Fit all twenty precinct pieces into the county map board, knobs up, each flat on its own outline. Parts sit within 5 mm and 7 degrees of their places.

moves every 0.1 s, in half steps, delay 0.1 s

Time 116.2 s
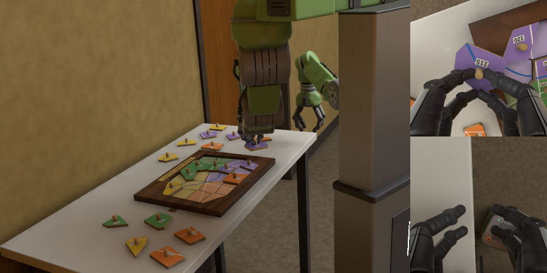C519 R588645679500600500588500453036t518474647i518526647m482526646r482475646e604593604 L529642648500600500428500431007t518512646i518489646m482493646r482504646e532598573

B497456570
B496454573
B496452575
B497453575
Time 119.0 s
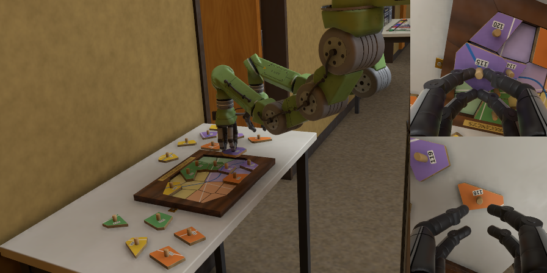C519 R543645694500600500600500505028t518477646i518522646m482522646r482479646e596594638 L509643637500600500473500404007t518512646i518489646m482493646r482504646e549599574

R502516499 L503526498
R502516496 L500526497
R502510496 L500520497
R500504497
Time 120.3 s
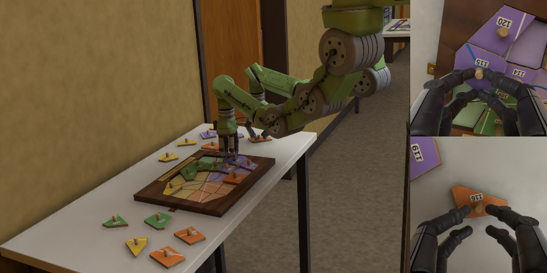C519 R543655694500600500600500505016t518484647i518516647m482517646r482484647e596598637 L509652637500600500473500404007t518512646i518489646m482493646r482504646e550601573

Rt500505500i500495500m500495500r500505500 L502504496
Rt500505500i500495500m500495500r500505500
Rt500499500i500500499m500495500r500505500
Rt500499499i500500499m500495500r500505500
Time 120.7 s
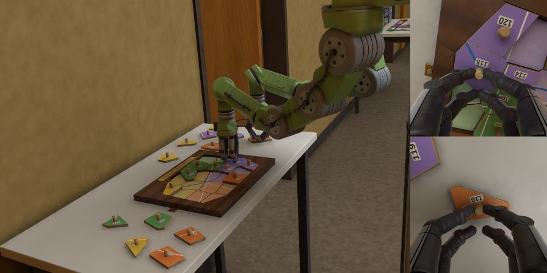C519 R543655694500600500600500505009t518488647i518513648m482511647r482490647e596598637 L509653637500600500473500404007t518512646i518489646m482493646r482504646e550602573

Rm500495500r500505500
Rt500502500i500498500m500499500r500501500
Rt500505498i500493497m500495497r500505497 Lt500496499i500508497m500507497r500492497
Rt500508497i500489496m500491495r500509495 Lt500499500i500503499m500503499r500497499
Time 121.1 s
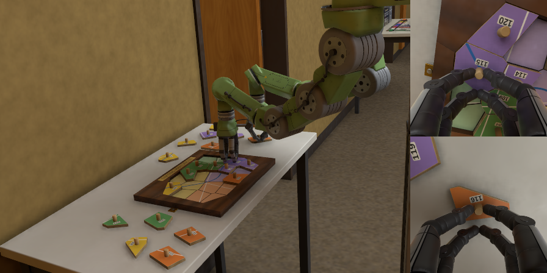C519 R543656694500600500600500505010t518487647i518513647m482508647r482493647e596598637 L509653637500600500473500404007t518512646i518489646m482493646r482504646e550602573

Lt500501500i500499500m500499500r500501500
Lm500499500
Rr500508496 Lt500502500i500498500m500498500r500502500
R503494498 Lt500502500i500498500m500498500r500502500
R503484498 Lt500506500i500494500m500493500r500507500
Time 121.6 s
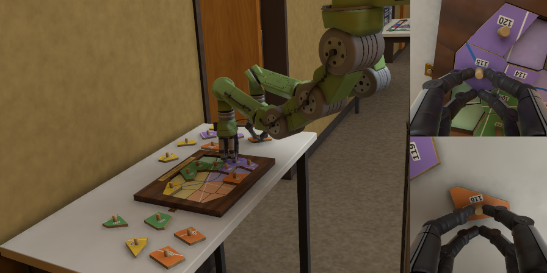C519 R543655694500600500600500505008t518488646i518512646m482506646r482495646e596598637 L509653637500600500473500404012t518515647i518487646m482491647r482507647e550602573

R500464497 L502488499t500511500i500489500m500486500r500517500
R499448493 L502478496t500511500i500489500m500485500r500518500
R490442477500510500500 L500468490t500506500
R480448458500522500500 L497466480500498500500t500501500
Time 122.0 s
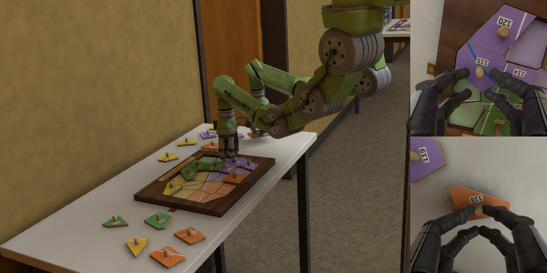C519 R543647693500600500600500504008t518488646i518512646m482506646r482495646e596595637 L509650637500600500473500404034t518526647i518476646m482477647r482522647e550601573

R465466429500538500500 L489472453500496500500
R453488403499552498500 L478480426500494500500
R443496387499560498500 L473490400500492500500
R439498383500564500500 L468498383500492500500
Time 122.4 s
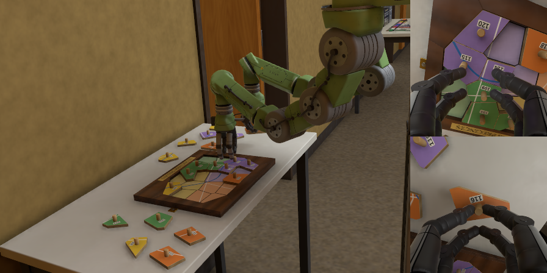C519 R534641676500600501596500472008t518488646i518512646m482506646r482495646e595596630 L506644625500600501477501403036t518526647i518474646m482474647r482526647e550606563

R441500381498564501500 L466502374499492498500
R441498384498564501500 L465500373497492500500
R441498384498566501500 L465500373497490500500
R442498386498566501500 L464500371497490500500
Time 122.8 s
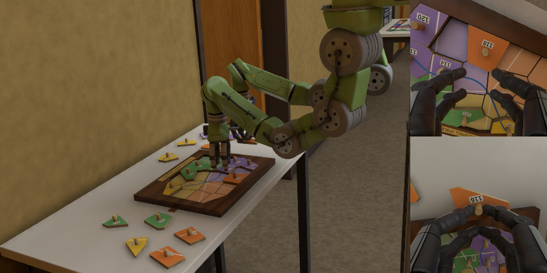C519 R521641650501600501571500430008t518488646i518512646m482506646r482495646e590600623 L499644598499600501483501401036t518526647i518474646m482474647r482526647e553610547

R445500386498566501500e462506474 L464502371497492500500
R445498386498566501500e460500471 L465502373497492500500
R445498386498566501500e454502470 L465500373497490500500
R446498388498566501500 L465500373497490500500
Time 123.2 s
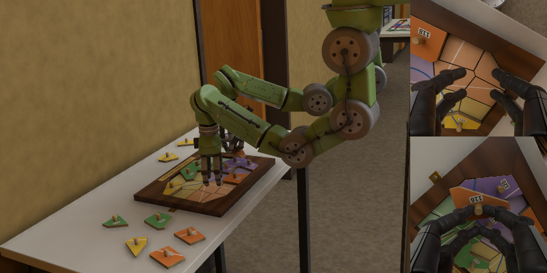C519 R509641624501600501528501404008t518488646i518512646m482506646r482495646e581601616 L491644570500600501490501401036t518526647i518474646m482474647r482526647e555610535

R447498389497566502500 L465500373497492500500
R450498390498566504500 L465500373497492500500
R453498390500566503500 L466500374497490500500
R453498390498564501500 L466500372498490501500
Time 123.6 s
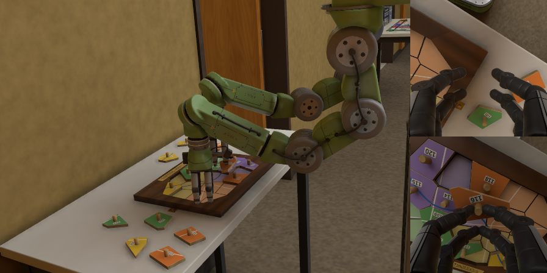C519 R498642599501600501478501402008t518488646i518512646m482506646r482495646e569601606 L484644542500600501497501400036t518526647i518474646m482474647r482526647e554609527

R456502397497560502500 L466500374498492501500
R462508408498556504500 L466500377497492500500
R473520432500540503500 L472498395497492500500
R484528459497524502500 L480496415498494501500
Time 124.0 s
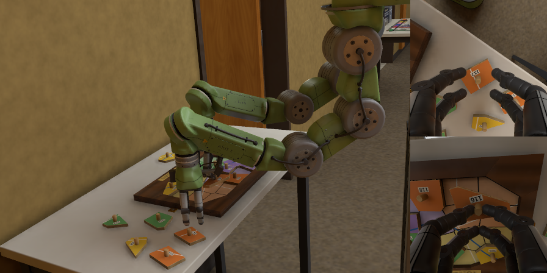C519 R489643577501600501439501421007t518488646i518512646m482506646r482495646e560599597 L476645515500600501504501400036t518526647i518474646m482474647r482526647e548607519

R495526484497512502500 L488496449498496501500
R499518498498506501500 L496496475
R501508504 L501498492
hold
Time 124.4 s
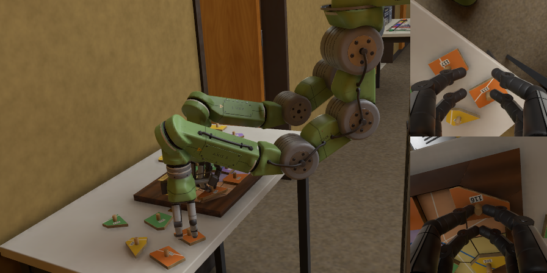C519 R487649573501600500432501427008t518488646i518512646m482506646r482495646e560599596 L474645505500600501506501400036t518526647i518474646m482474647r482526647e546607516

hold
R501498502500500503500
hold
Le512462503
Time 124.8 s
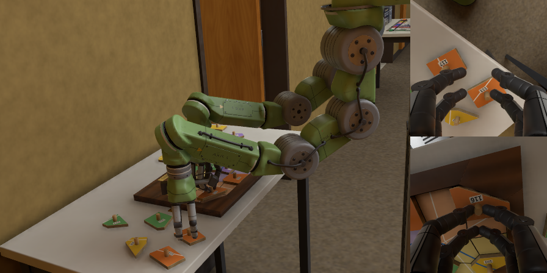C519 R487649573500600500432500427008t518488646i518512646m482506646r482495646e560600596 L474645505500600501506501400036t518526647i518474646m482474647r482526647e546607516

Le512462503
Le512462503
R504498502 L502498503
R504498505 L504496505
R504498505
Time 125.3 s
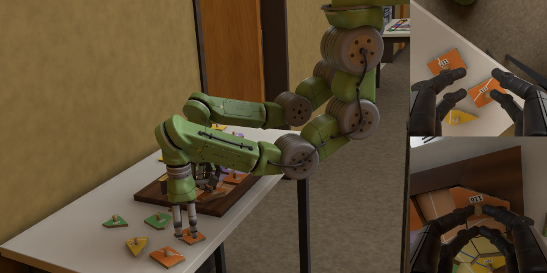C519 R487649574500600500432500427008t518488646i518512646m482506646r482495646e560600596 L474645505500600500506500400036t518526647i518474646m482474647r482526647e546607516

L504498502
hold
hold
R506502501500502500500
R507506502
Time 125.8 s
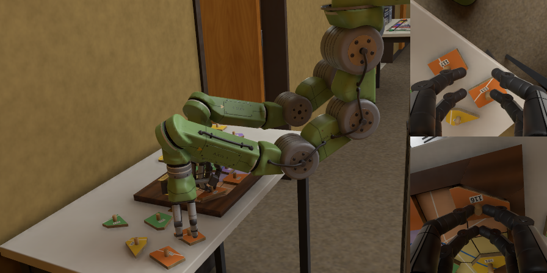C519 R488649574500600500432500427008t518488646i518512646m482506646r482495646e561600596 L474645505500600500506500400036t518526647i518474646m482474647r482526647e546607516

R505510504500502500500
R504512502
R503512500
R503508498
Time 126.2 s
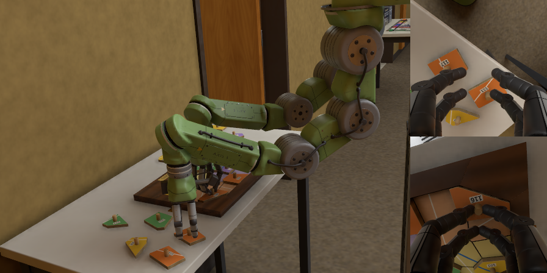C519 R488652574500600500431500428008t518488646i518512646m482506646r482495646e561601596 L474645505500600500506500400036t518526647i518474646m482474647r482526647e546607516

R503504498
R503500500
hold
hold
Rt500503498i500495498m500496498r500504498 L502498503t500499500i500501500m500502500r500498500
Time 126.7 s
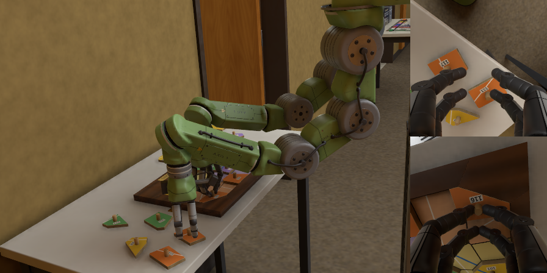C519 R488653574500600500431500428007t518488646i518512646m482506646r482495646e561601596 L474645505500600500506500400036t518526647i518474646m482474647r482526647e546607516

Rt500499500i500499500m500499500r500501500 L502498509t500495498i500507498m500507498r500493498
Ri500501500m500501500r500499500 L497498520t500498500i500502500m500502500r500497500e496494508
Rt500499500i500502500m500502500r500498500e498496501 L493498531t500498500i500502500m500503500r500497500e496488511
Rt500498500i500502500m500502500r500498500e497500500 L492496542t500495499i500506499m500507498r500493498e495488514
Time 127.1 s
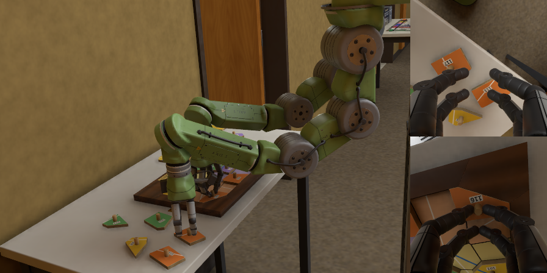C519 R488653574500600500431500428011t518487646i518514647m482508646r482493646e561601596 L473645509500600500506500400030t518523646i518477646m482477646r482522646e546605518

Rt500497500i500503500m500503500r500497500 L491498547t500500501i500500501m500499500r500501500e491496517
R503488500t500492500i500508500m500511500r500488500 L491502547t500501501m500497501e488502517
R502478503t500488500i500512500m500516500r500483500 L492506542e489506516
R503468508t500491500i500509500 L494510532t500501500e491508512
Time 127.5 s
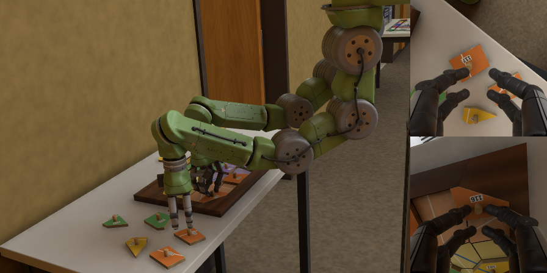C519 R488651574500600500431500428026t518478646i518521647m482517646r482483646e561601596 L470646519500600500506500400028t518522647i518478647m482477647r482522646e544605521

R506464518500498500500 L497514520i500499500e496510508
R512470541500494500500e499496506 L500514510e500506503
R517482571502490499500 L502512503
R522492600500486500500m500501500
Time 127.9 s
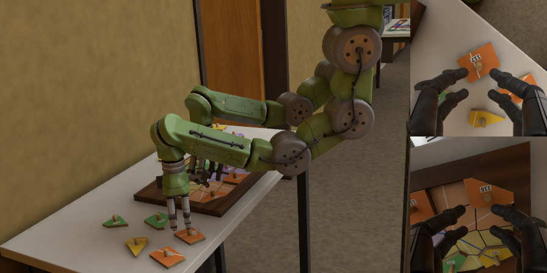C519 R490645583500600500434500425036t518474646i518526647m482525646r482475646e563602600 L469649521500600500506500400030t518523647i518477647m482477647r482523646e544607522

R525498617499484498500
R526498622500484497500 L504498502
R526498622502482499500
R527500623502482499500
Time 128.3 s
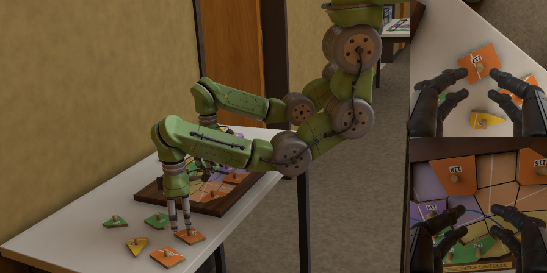C519 R494644609500600500444499417036t518474646i518526647m482526646r482475646e568605612 L469649522500600500506500400030t518523647i518477647m482477647r482523646e544607522

R527500623502482499500
R527500623502484499500
R525498624502484499500
R527500623502482499500
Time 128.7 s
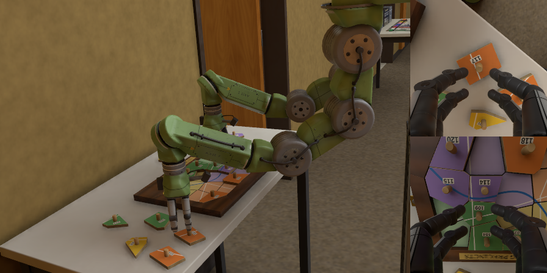C519 R499644636500600499456500410036t518474646i518526647m482526646r482475646e572605623 L469649521500600501506501400030t518523647i518477647m482477647r482523646e544607522

R527500623502482499500
R527498623503484500500
R526496622501484502500
R527498620500482500500
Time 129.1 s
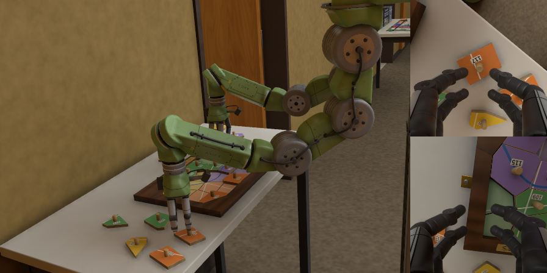C519 R504645664500600499468499405036t518474646i518526647m482526646r482475646e572602634 L469649522500600500506500400030t518523647i518477647m482477647r482523646e544607522

R527498620503482500500
R527500620503484500500
R526498622503484500500
R526498622503482500500
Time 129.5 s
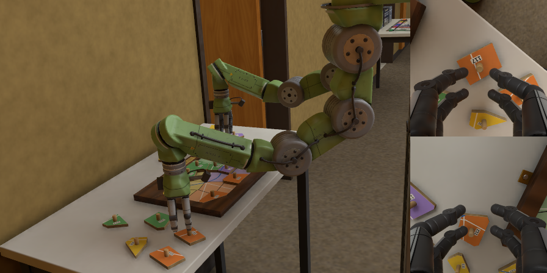C519 R509645691501600500481500402036t518474646i518526647m482526646r482475646e571597647 L469649522500600500506500400030t518523647i518477647m482477647r482523646e544607522

R527498616501484502500
R523496601501486502500
R518496579503488500500
R512496549
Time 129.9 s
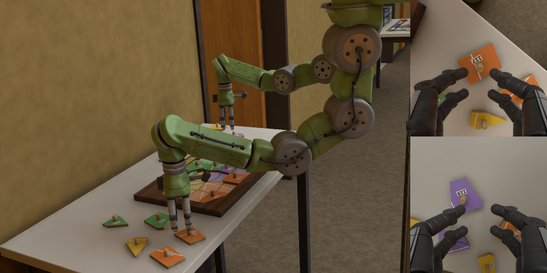C519 R514645713501600499492499400036t518474646i518526647m482526646r482475646e569588661 L469649522500600500506500400030t518523647i518477647m482477647r482523646e544607522

R504498522501498502500
R502498506501498502500
hold
hold
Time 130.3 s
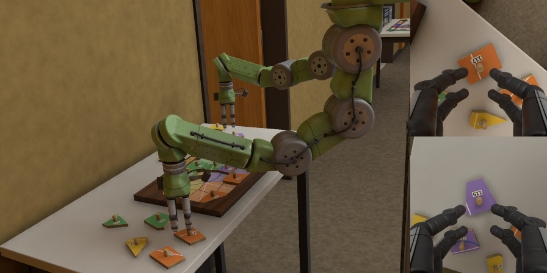C519 R514645717500600500494500400036t518474646i518526647m482526646r482475646e569587663 L469649522500600500506500400030t518523647i518477647m482477647r482523646e544607522

hold
hold
R500498497 L500500497
R501498494
hold
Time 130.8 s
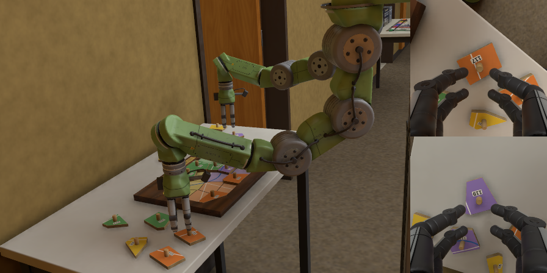C519 R514645716500600500494500400036t518474646i518526647m482526646r482475646e569587662 L469649522500600500506500400030t518523647i518477647m482477647r482523646e544607522

hold
hold
Re495508504 L502510499t500495500i500506500m500505500r500496501
L502520499
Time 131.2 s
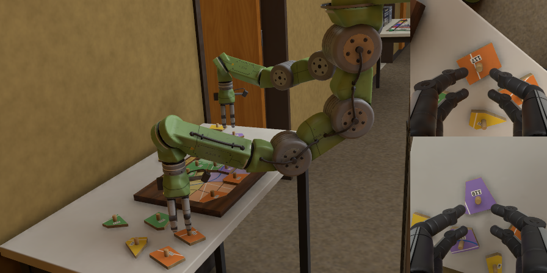C519 R514645716500600500494500400036t518474646i518526647m482526646r482475646e569588662 L469650521500600500506500400028t518522647i518478647m482478647r482522647e544608522

L502524499t500495500i500506500m500506500r500495500
L500522497t500495500i500506500m500506500r500494500
L503516498t500495500i500506500m500506500r500494500
L503506498t500495500i500506500m500506500r500494500
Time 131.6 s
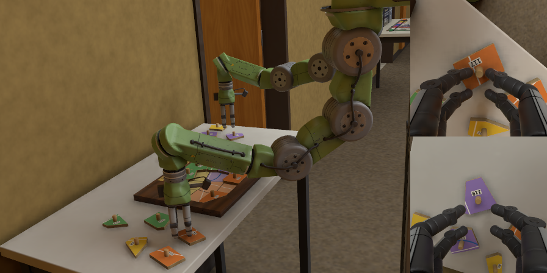C519 R514645716500600500494500400036t518474646i518526647m482526646r482475646e569589662 L469655521500600500506500400013t518515647i518486647m482485647r482516647e544611521

L502502499t500495500i500506500m500506500r500494500
Lt500499500i500501500m500506500r500494500
L502500499i500501499m500506500r500494500
Lt500500499m500506499r500494499
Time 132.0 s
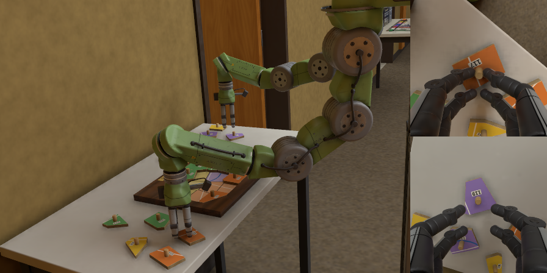C519 R514645716500600500494500400036t518474646i518526647m482526646r482475646e569589662 L469655521500600500506500400010t518513647i518487648m482492647r482509647e544611521

Lt500495498i500508497m500504497r500495497
Lt500491496i500513495m500508495r500492495
Rt500502500i500497500m500498500r500502500 Li500513495r500491495
Ri500496499r500503500 Lt500491497
Rt500506499i500491498m500492499r500508499
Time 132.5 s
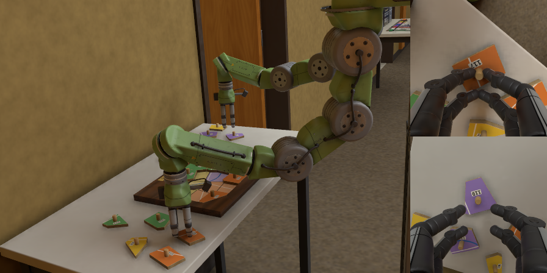C519 R514645716500600500494500400032t518475646i518524646m482524646r482476646e569589662 L469656521500600500506500400007t518512646i518489647m482494645r482506645e545611521

Rt500500501i500499500m500500501r500500501
Rt500503499i500495499m500496499r500504499
Rt500499501i500503502m500502501r500498501 L502494499
Ri500503501 L502486499
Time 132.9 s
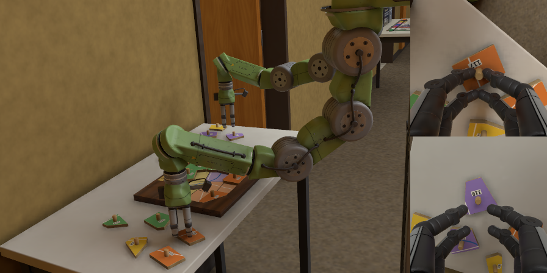C519 R514645716500600500494500400025t518478646i518520646m482521646r482480646e569589662 L469655521500600500506500400007t518512647i518489647m482494645r482506645e544611521

R502500499 L503466500t500494498i500509497m500505498r500495498
R502504499 L504448505500502500500t500495498i500507498m500503499r500497499
R503512498r500499500 L512442521500510500500i500508498
R503516498 L521448544500520500500t500494498i500510497m500505498r500495498
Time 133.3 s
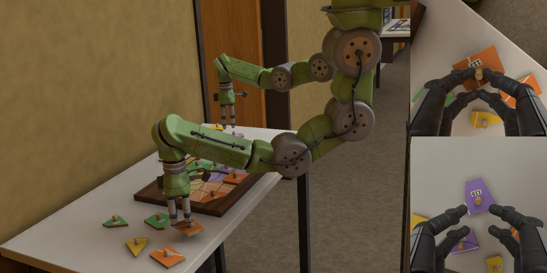C519 R514646716500600500494500400030t518477647i518523647m482523647r482478647e569589662 L470646524500600500503500400008t518512647i518488647m482494646r482507646e544606522

R502516499 L538468579500536500500t500493497i500511495m500506497r500494497
R502512499 L552488609499552498500t500492497i500512495m500507497r500493497
L561498627499560498500i500512495m500508497r500492497
R502500499 L567498635502564499500
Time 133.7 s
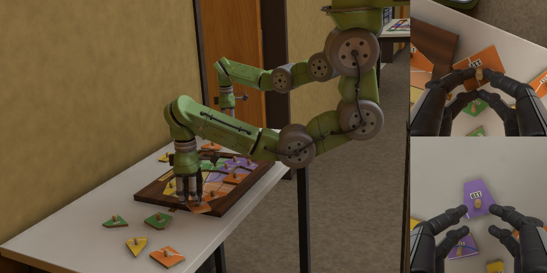C519 R514649716500600500494500400030t518477647i518523647m482523647r482477647e569590662 L480641546499600499468499405007t518512647i518489647m482494646r482506646e551605529

L568498637502564499500
L568502634502564499500r500492496
L565506627502560499500
L560512613502554499500
